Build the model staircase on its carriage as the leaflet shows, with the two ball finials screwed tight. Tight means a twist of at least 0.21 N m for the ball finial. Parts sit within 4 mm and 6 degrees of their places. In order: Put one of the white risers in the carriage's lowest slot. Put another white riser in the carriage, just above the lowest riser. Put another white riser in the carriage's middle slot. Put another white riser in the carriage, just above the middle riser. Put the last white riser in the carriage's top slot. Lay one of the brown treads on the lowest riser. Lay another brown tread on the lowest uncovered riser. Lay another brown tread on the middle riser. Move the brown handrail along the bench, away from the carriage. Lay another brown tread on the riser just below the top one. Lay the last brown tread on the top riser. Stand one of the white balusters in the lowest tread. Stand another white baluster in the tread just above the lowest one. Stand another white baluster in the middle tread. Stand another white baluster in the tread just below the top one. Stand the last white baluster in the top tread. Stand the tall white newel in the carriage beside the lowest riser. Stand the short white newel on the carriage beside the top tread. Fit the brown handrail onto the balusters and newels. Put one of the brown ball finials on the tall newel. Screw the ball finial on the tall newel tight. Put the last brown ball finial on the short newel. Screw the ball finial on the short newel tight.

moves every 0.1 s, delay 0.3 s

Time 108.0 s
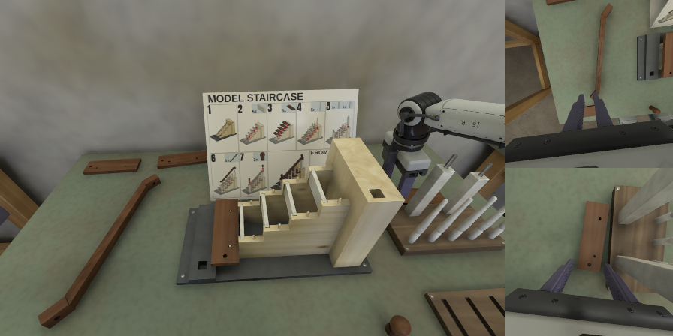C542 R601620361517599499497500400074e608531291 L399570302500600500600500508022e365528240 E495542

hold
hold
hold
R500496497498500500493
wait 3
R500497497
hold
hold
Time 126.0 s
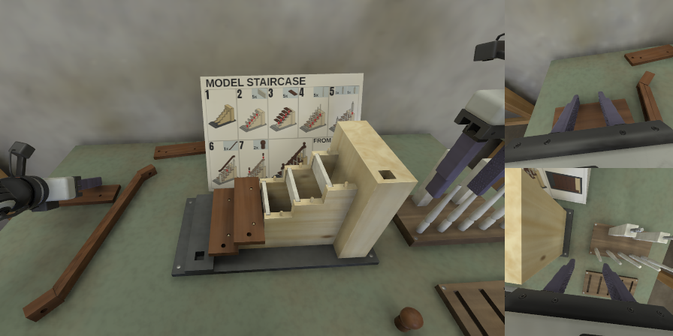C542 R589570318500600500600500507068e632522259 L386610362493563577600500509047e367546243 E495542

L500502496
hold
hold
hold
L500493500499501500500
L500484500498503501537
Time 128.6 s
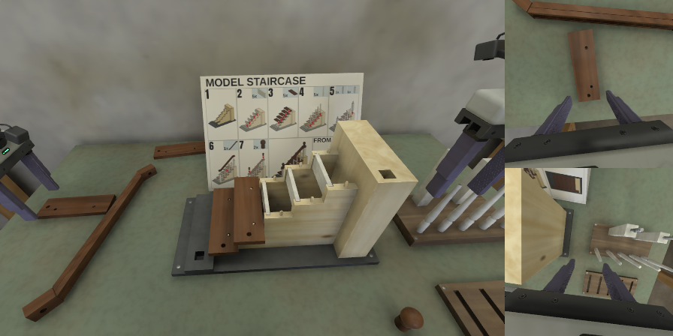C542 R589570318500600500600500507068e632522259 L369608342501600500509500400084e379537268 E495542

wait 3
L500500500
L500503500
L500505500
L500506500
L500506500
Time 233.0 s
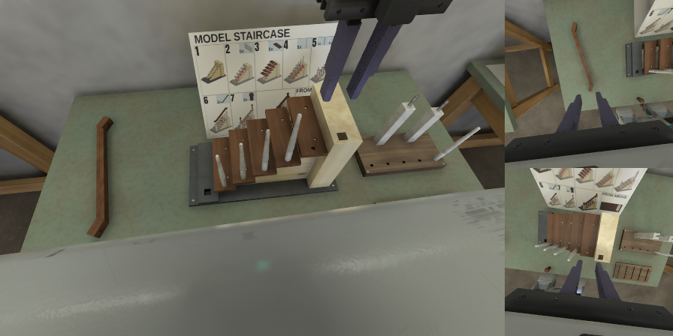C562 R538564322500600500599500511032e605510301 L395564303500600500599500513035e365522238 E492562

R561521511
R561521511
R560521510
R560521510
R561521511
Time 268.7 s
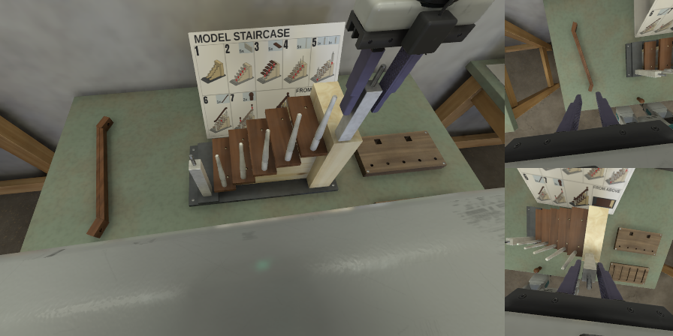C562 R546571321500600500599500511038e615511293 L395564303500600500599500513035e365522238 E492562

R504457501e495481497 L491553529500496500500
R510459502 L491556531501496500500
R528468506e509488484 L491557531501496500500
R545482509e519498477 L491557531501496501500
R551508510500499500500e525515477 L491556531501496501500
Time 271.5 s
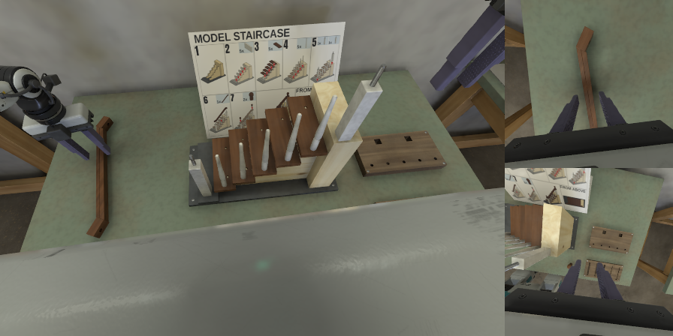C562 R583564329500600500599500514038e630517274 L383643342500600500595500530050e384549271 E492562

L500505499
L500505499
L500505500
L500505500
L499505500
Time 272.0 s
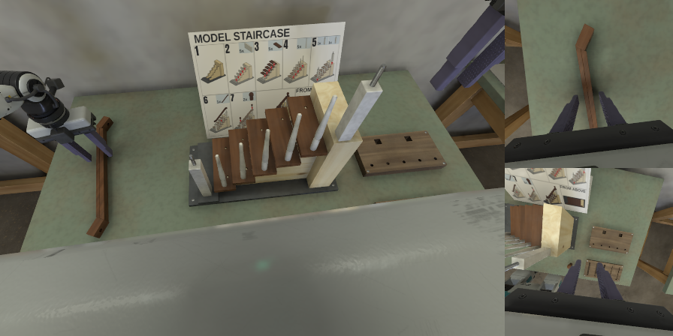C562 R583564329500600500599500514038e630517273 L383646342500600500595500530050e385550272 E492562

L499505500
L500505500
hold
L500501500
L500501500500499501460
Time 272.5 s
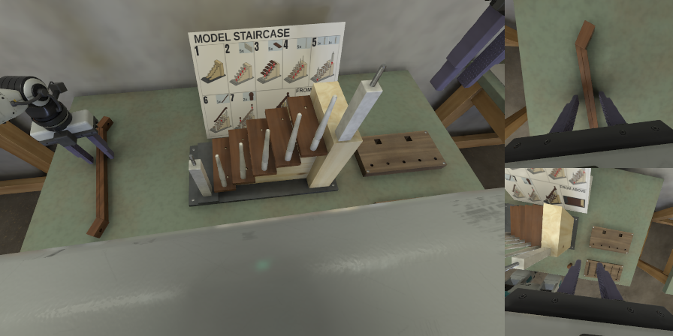C562 R583564329500600500599500514038e630517274 L383648342500600500595500530050e386552272 E492562

L500501500500500501460
L500500500500500500460
hold
L500500499500500500465
hold
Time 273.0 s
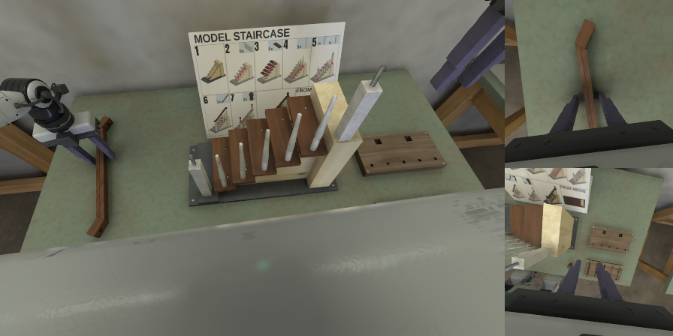C562 R583564329500600500599500514038e630517274 L383649342499600500595501531050e386552273 E492562

L500500500
hold
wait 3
L500493500
L500486500
L500479500
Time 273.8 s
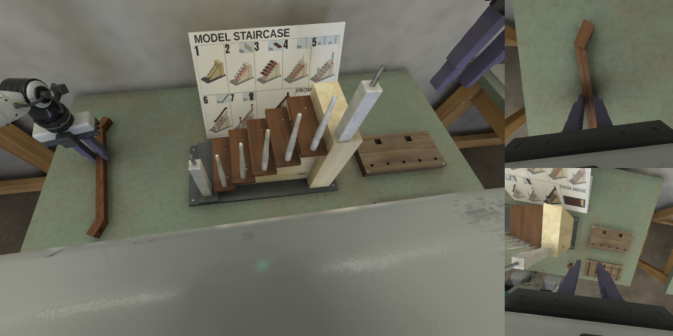C562 R583564329500600500599500514038e630517274 L383649342500600500595500531021e386552272 E492562

L500476500
L500478500
L500483500
L500491500e498492500
L500497500
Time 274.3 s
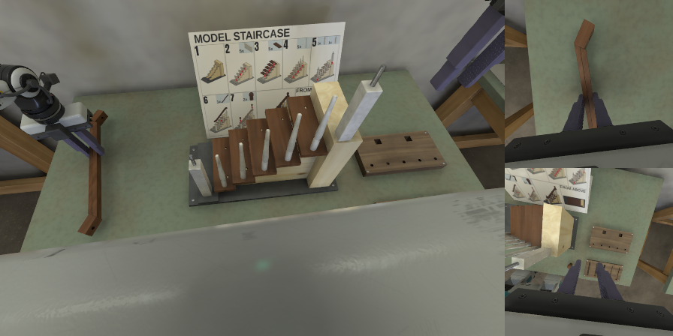C562 R583564329500600500599500514038e630517274 L383640342499600501595500531021e383548271 E492562

hold
hold
B499500499
B491500490
B477501475
L501498499 B462501459
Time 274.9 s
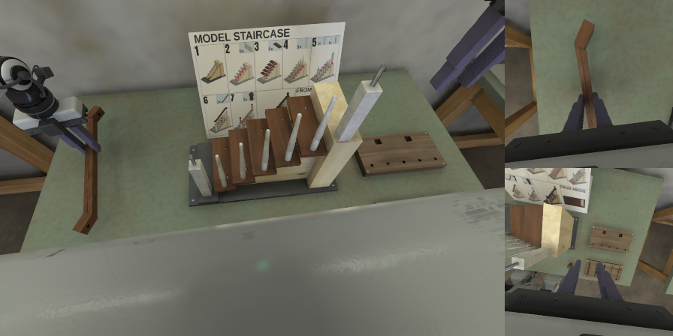C562 R583564329500600500599500514038e630517274 L383637342500600500595500531021e382545270 E492562

R502498496 L502497499 B451502447
B446503442
B448503445
R499500500 B457502453
B470501467
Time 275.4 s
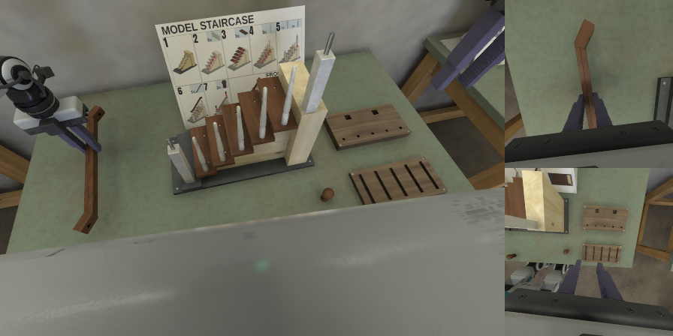C562 R584564329500600500599500514038e628517279 L384637342500600500595500531021e380545271 E492562

L499501501 B487500485
R498501503 L498501500
hold
hold
hold
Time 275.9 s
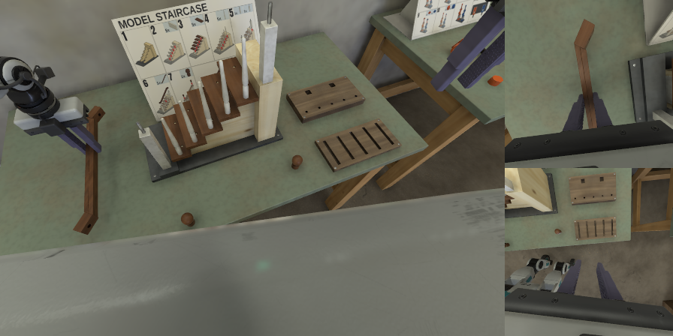C561 R584564329500600500599500514038e630517274 L383637342499600501595501531021e382545271 E492562

hold
hold
hold
hold
E504495
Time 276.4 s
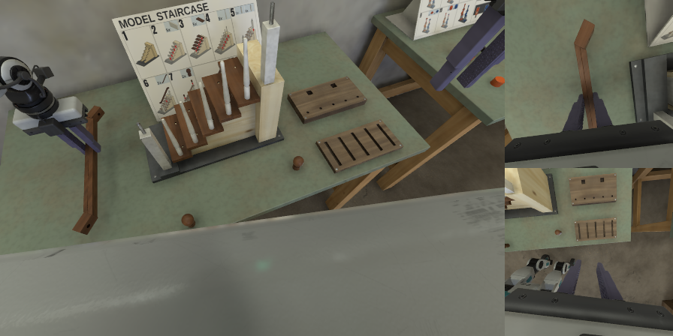C562 R583564329500600500599500514038e630517273 L383637341500600500595500531021e382545270 E492562

E519475
E538448
E552430
E550433
E533455
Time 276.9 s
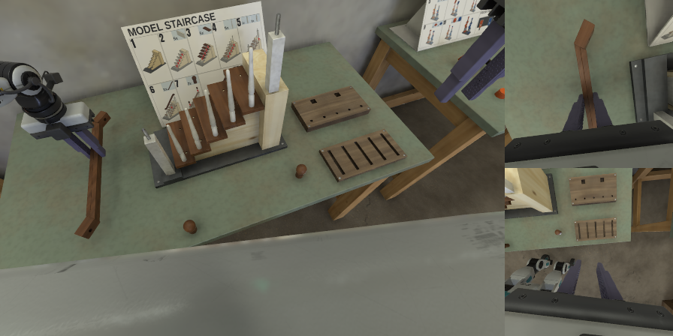C559 R587565324500600500600500510038e631517267 L388638345500600500596500526021e383546274 E495559

hold
hold
hold
hold
hold
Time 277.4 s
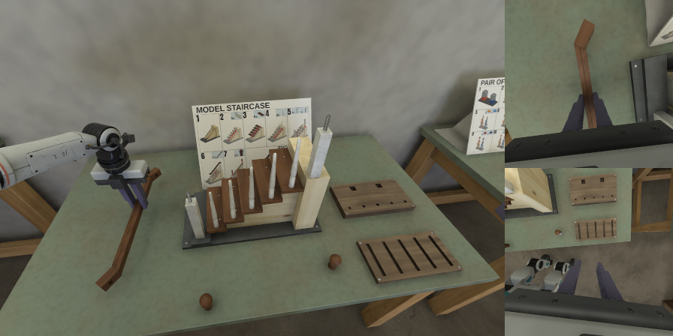C543 R603569300500600500599500490038e635522235 L412642361500600500600500507021e393550292 E506543

hold
L500489500
L501477499
L504466497501502497500
L508461494503504494500
L517459486507508487500
L527461479511513480500
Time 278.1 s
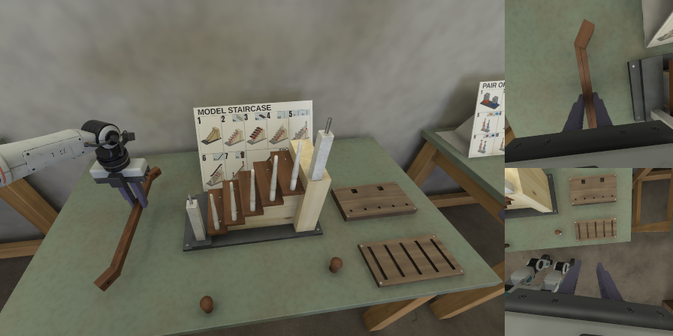C543 R603569300500600500599500489038e635522235 L413637361500600501600500506021e392548292 E506543

L533463474513514475500
L535465473513513473500
L536466474512511471500
L536466476511508469500
L535466478510505468500
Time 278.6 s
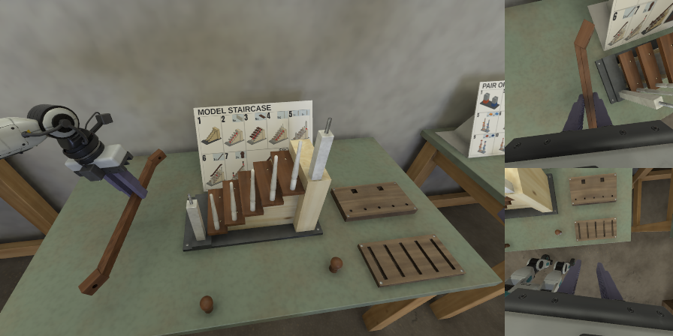C543 R603569300500600500599500489038e635522235 L424616352528595515596474487021e375542274 E506543

L534466479509503468500
L534467482508500468500
L532469486507496468500
L530472489505494469500
L528474492503492469500
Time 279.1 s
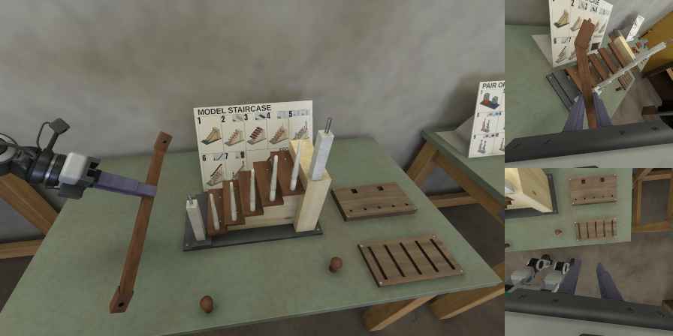C543 R603569300500600500599500489038e635522235 L443598339576560525565432466021e365539254 E506543

L526476495501489470500
L525478498500487471500
L525480501498485472500
L524483504496483473500
L522486506494481474500
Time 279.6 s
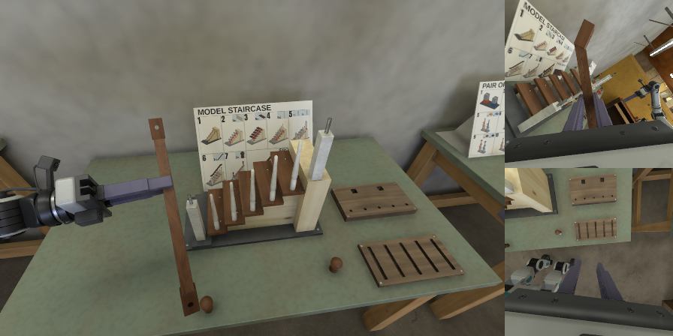C543 R603569300500600500599500489038e635522235 L459583333591506540522409465021e364541249 E506543

L521489508492480475500
L520493511490479477500
L520495512489478479500e535559509
L519498513487478480500e545560510
L519501513485478481500e555557512
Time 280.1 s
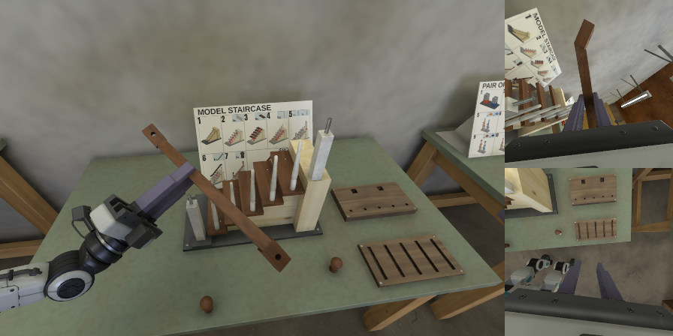C543 R603569300500600500599500489038e635522235 L473574335566470569484405474021e370561254 E506543

L520503513484478483500e566553512
L520505513483479485500e576547510
L519506512482480486500e581537508
L518506510483481487500
L513510506488487490500
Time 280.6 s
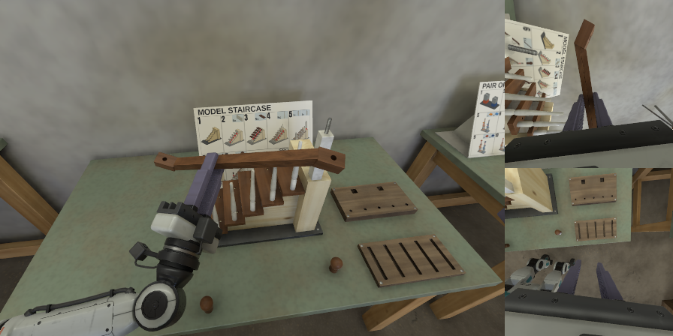C543 R603569300500600500599500489038e635522235 L483574342518475595458411485021e398593259 E506543

L508513503494494495500
L502510501498498498500
hold
hold
hold
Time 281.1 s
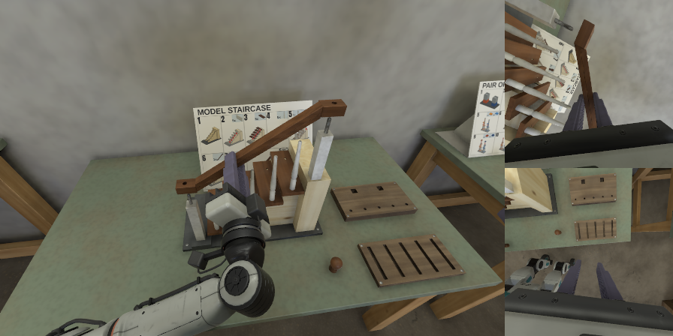C543 R603569300500600500599500489038e635522235 L491579347487500599444417493021e431605261 E506543

hold
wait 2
L501503500501500500500
L501505500
L501505500
hold
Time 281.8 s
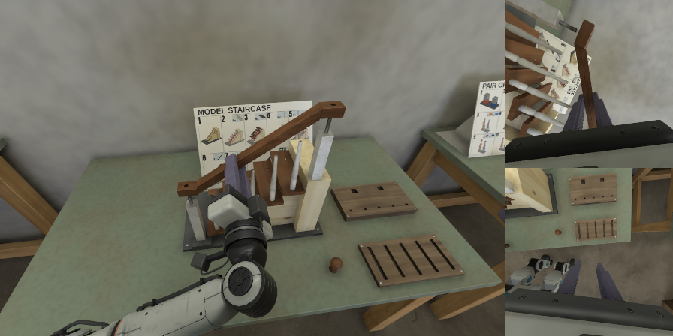C543 R603569300500600500599500489038e635522235 L491580347487500599444418493021e432605261 E506543

L500501500
L499500500
L499501499
hold
hold
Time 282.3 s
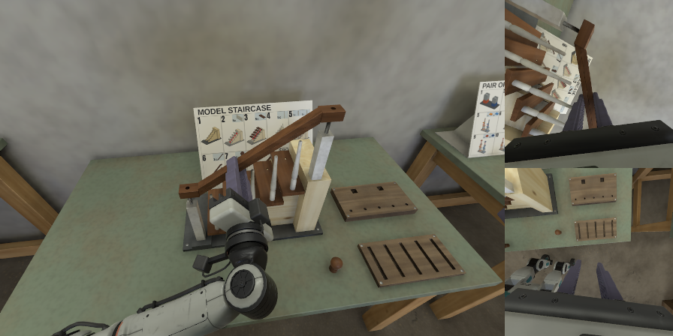C543 R603569300500600500599500489038e635522235 L491582347487500599444418493021e431605261 E506543

L501500500
L501501500
L500502500
hold
hold
hold
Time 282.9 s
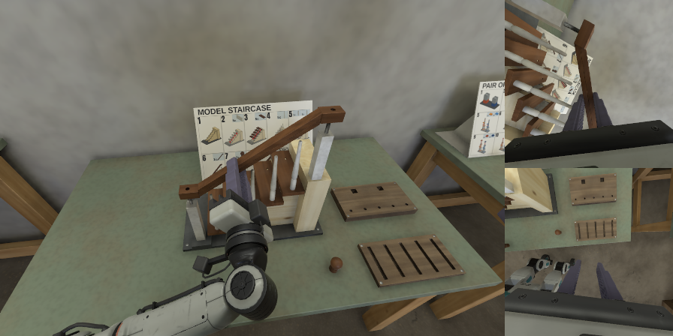C543 R603569300500600500599500489038e635522235 L491582346487500599444418492021e431605260 E506543

L500501500
L500503500
L500505500
L500505500
L500505500
L500506500
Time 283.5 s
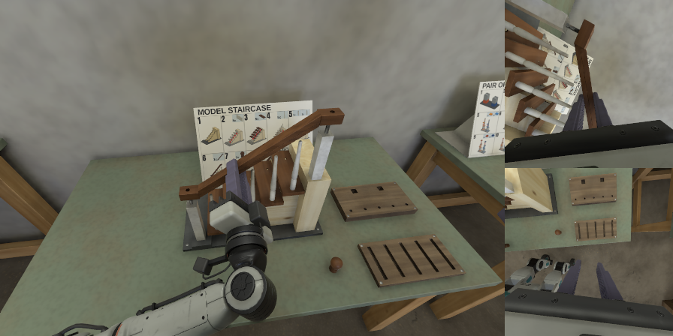C543 R603569300500600500599500489038e635522235 L491583347487500599444418492021e431605260 E506543

L500506500
L500505500
L500505500
L500505500
L500505500
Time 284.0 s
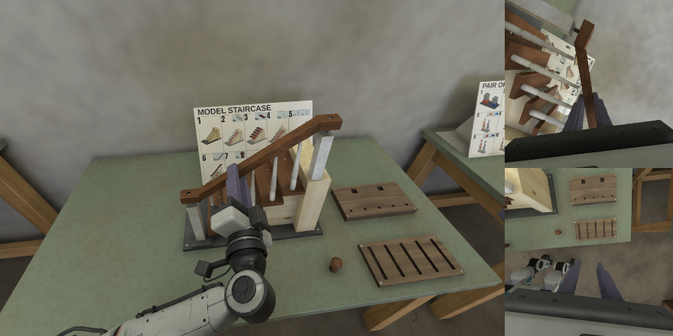C543 R603569300500600500599500489038e635522235 L491587347487500599444418492021e430606259 E506543

L500505500
L500505500
L500505500
L500504500
hold
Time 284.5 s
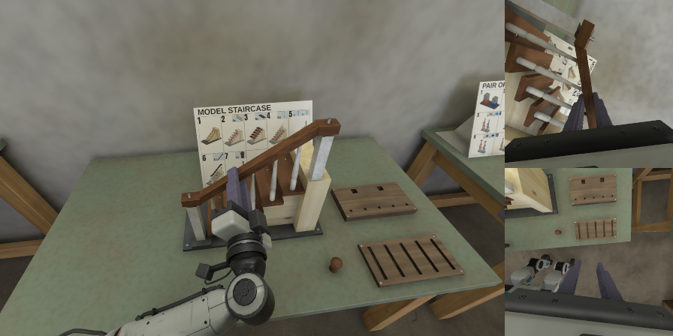C543 R603569300500600500599500489038e635522235 L491590347487500599444418492021e430606258 E506543

hold
L500500500
hold
hold
hold
L500500500500500500512
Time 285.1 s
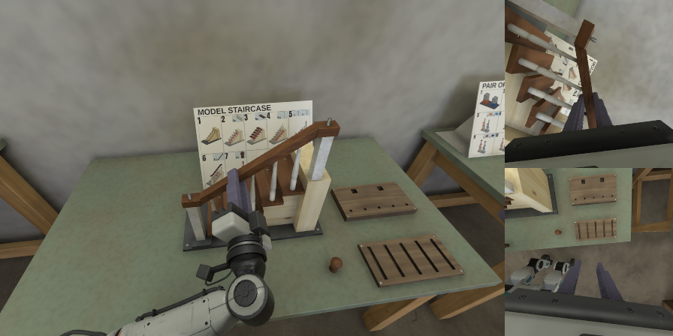C543 R603569300500600500599500489038e635522235 L491590347487500599444418492021e430606258 E506543

hold
hold
hold
L500500497
L502501489
L503499481501500499527
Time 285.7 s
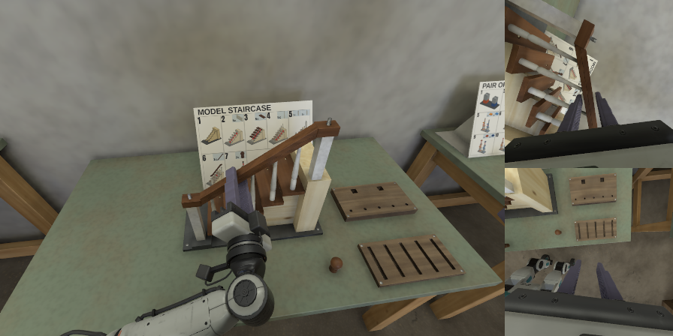C543 R603569300500600500599500489038e635522235 L491590347487500599444418492033e430606258 E506543

L502492477505501498500
L502481478511502495500
L500465482520503490500
L498453485527504487500e489495510
L497448486530505487500e490493516
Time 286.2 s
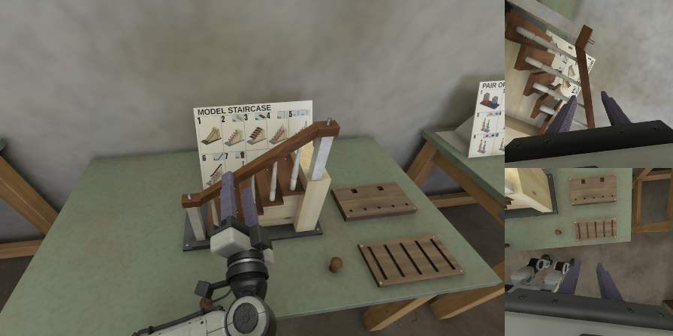C543 R603569300500600500599500489038e635522235 L492588338488495599441420489060e429607254 E506543

L497449485531506487500e492492518
L498452482530508487500e493491520
L499454479530510488500e492489521
L499457476530512490500e492488521
L499461473529514491500e492487522
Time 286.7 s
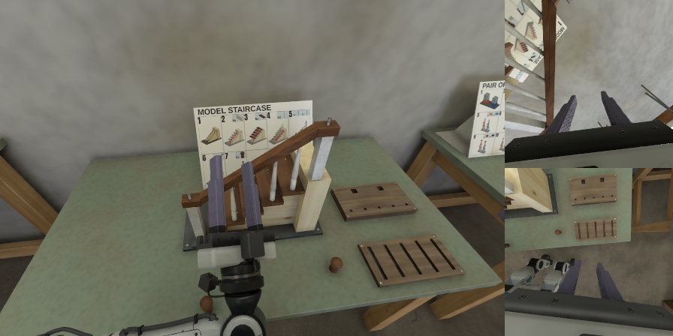C543 R603569300500600500599500489038e635522235 L491562329490449585423450461060e424605259 E506543

L499465471529515492500e494485524
L499468469529516493500e495484524
L499472468529517495500e495482523
L500477466528517497500e495481523
L500482465528518499500e495480523
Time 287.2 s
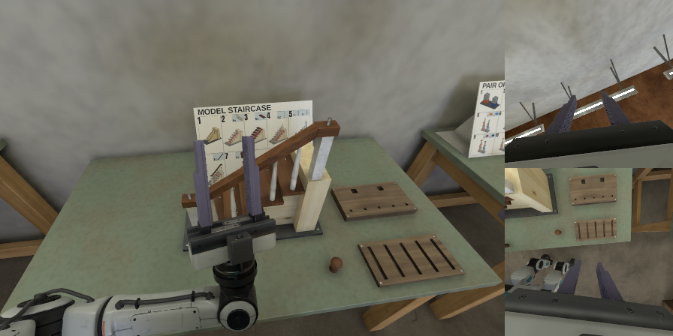C543 R603569300500600500599500489038e635522235 L490541315494412548407488466060e420598271 E506543

L500487465528519501500e495479522
L499491465528519503500e495477521
L499496465527519505500e496477521
L499501465527518507500e496476520
L499506466527518508500e497475518
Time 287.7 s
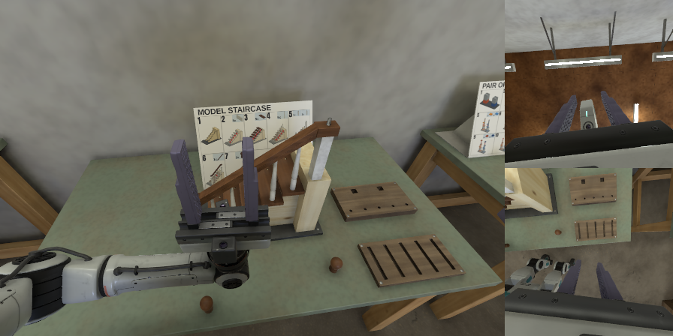C543 R603570300500600500599500489038e635522235 L490530296500400497400500499060e417588283 E506543

L498510468527518510500e498475517
L498515469526517512500e497474516
L498519471526515513500
L498522473527514515500
L497527476527513516500
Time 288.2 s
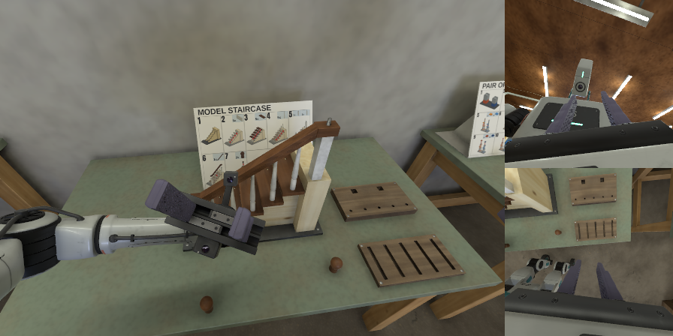C543 R603569300500600500599500489038e635522235 L489533277505415448407477528060e415574294 E506543

L496531479526512517500
L496534482526510519500e498472510
L496537485526508520500e497470509
L495540488526507520500e497472507
L494542492526505520500e497475505
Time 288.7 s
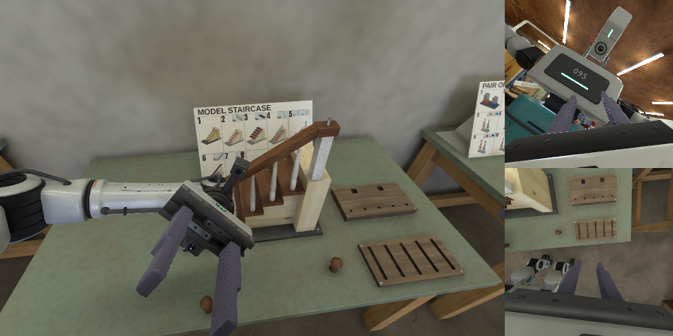C543 R603569300500600500599500489038e635522235 L488548264507453412428436529060e414561300 E506543

L494544496526503520500e497475504
L494546499526501521500e497475503
L494547503527498521500e497475502
L493548507527496520500e494475500
L493548510527495520500e497477500
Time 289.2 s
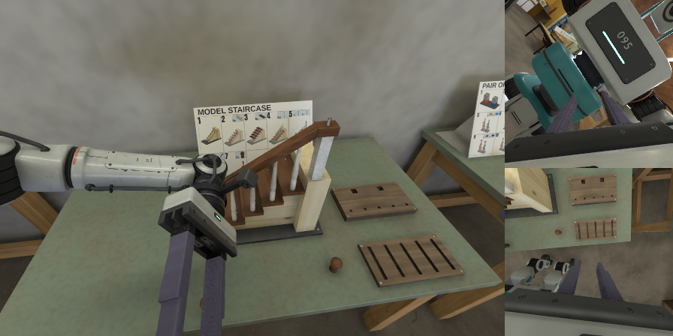C543 R603569300500600500599500489038e635522235 L484571259507503400462408495060e412546304 E506543

L493548514527493519500e497478499
L492547517527491518500e496477498
L492546520527489517500e497479498
L493545524527488515500e498477498
L492544526528487513500
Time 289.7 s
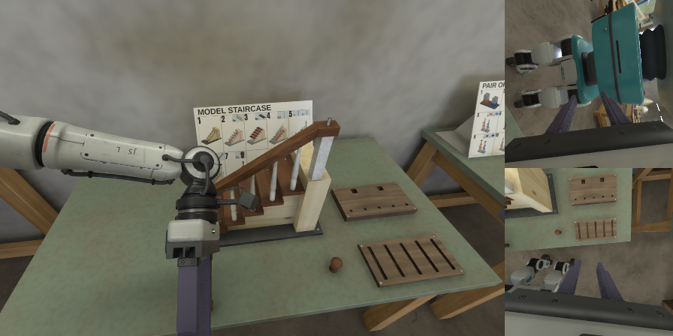C543 R603569300500600500599500489038e635522235 L481597264505553416500415447060e410533304 E506543

L492542528528485512500
L492538531528484510500e501490499
L492536533528483508500e496505499
L494529529524485505500e493514499
L498514516514492502500
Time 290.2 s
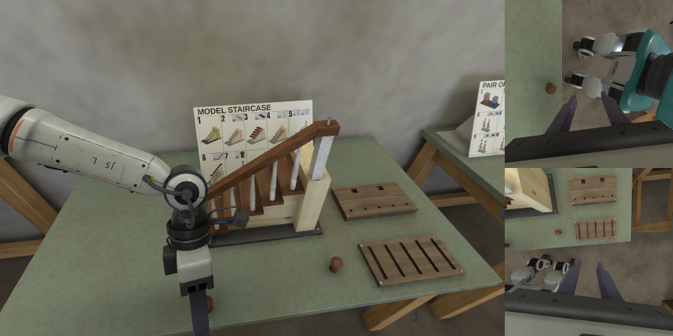C543 R603569300500600500599500489038e635522235 L476621278503589455536457417060e411522303 E506543

L500503505
L500500501
hold
L498504505503497501500e500504500
L496515515512492503500e499515501
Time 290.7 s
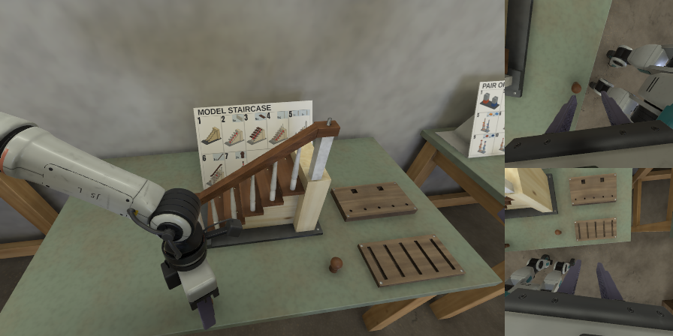C543 R603569300500600500599500489038e635522235 L474631287502598481552483416060e409525303 E506543

L496522520516490503500
L498521514511493502500
L499516506505497501500e502515502
L499508502502499500500
L499502500
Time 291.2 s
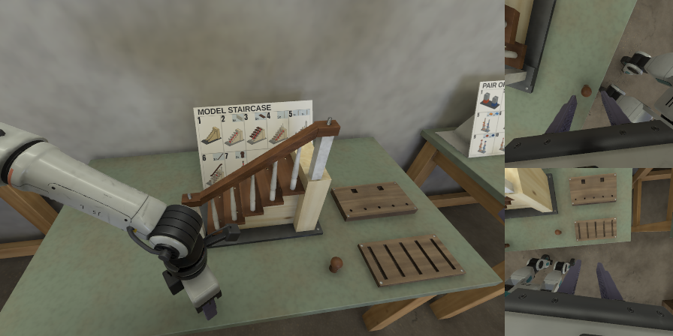C543 R603569300500600500599500489038e635522235 L473638294500600497561498421060e409529304 E506543

hold
hold
hold
hold
hold
Le498504499
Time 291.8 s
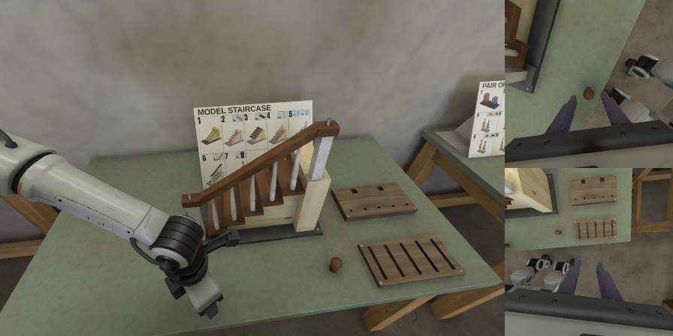C543 R603569300500600500599500489038e635522235 L473641294500600500562500422060e410534304 E506543

Le489519494
Le484530490
Le485530489
Le487530488
L501500500e488530487
Le490530486
Le492529486
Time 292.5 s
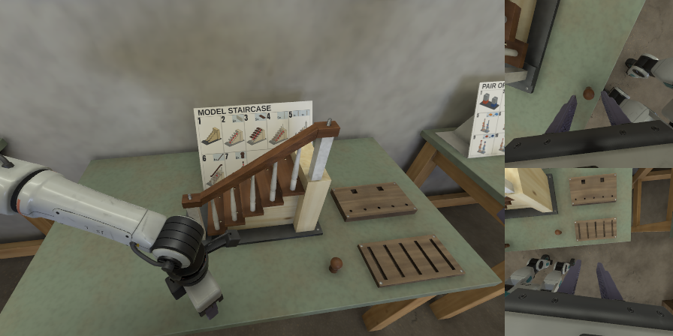C543 R603570300500600500599500489038e635522235 L473641294500600500562500422060e404544301 E506543

Le494529485
Le495528484
Le497523486
hold
L500500501
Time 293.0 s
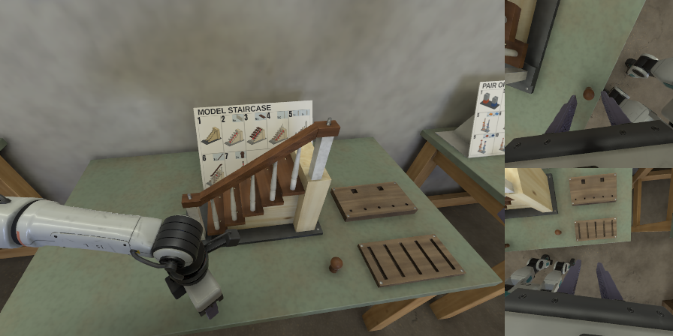C543 R603569300500600500599500489038e635522235 L473641294500600500562500422060e399560293 E506543

hold
hold
hold
L500501500
L500504500
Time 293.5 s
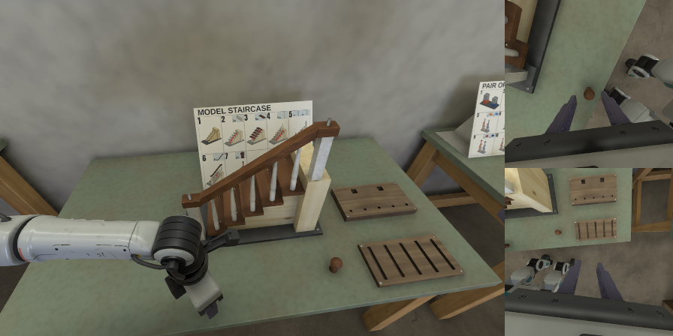C543 R603570300500600500599500489038e635522235 L473641294500600500562500422060e398566289 E506543

L500506499
L500505499
L500505500
L500505500
L500506500
L500506501
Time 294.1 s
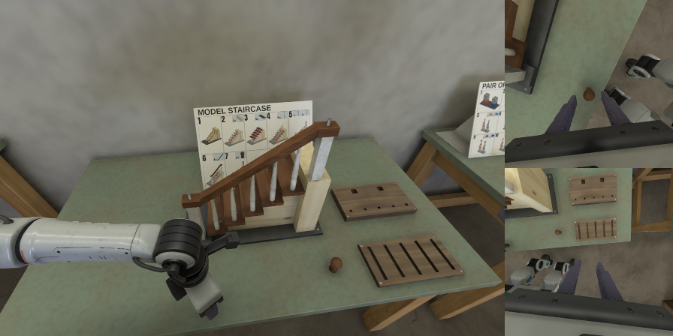C543 R603570300500600500599500489038e635522235 L473643294500600500562500422060e398567289 E506543

L500505501
L500505500
L500505500
L501505500
L500506500
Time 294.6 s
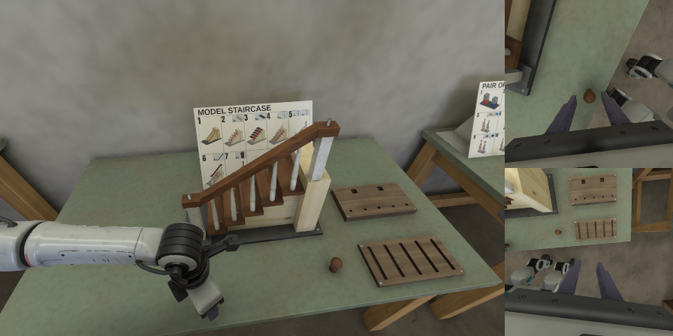C543 R603570300500600500599500489038e635522235 L473646295500600500562500422060e399568288 E506543

L500506500
L500505501
L500505500
L500504500
hold
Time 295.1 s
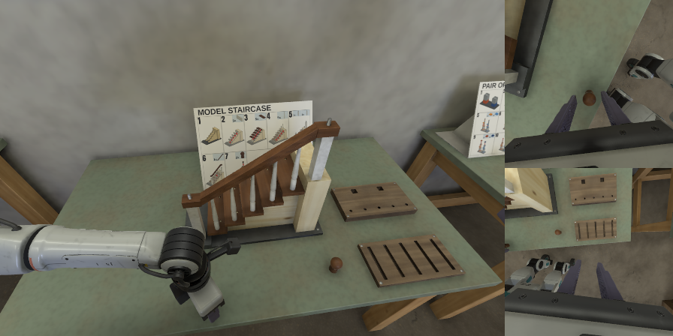C543 R603570300500600500599500489038e635522235 L473649295500600500562500422060e399569288 E506543

hold
L500500499500500500460
L500500499500500500460
L500500500500500500460
L500500500500500500460
L500500500500500500470
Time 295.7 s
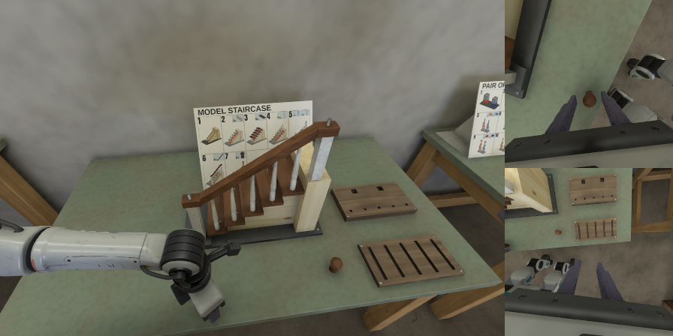C543 R603570300500600500599500489038e635522235 L473651295500600500562500422060e399570288 E506543

L500500500
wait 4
L499490502500498500500
L499479504500493500500
L498471509500483500500
L497466515500473500500
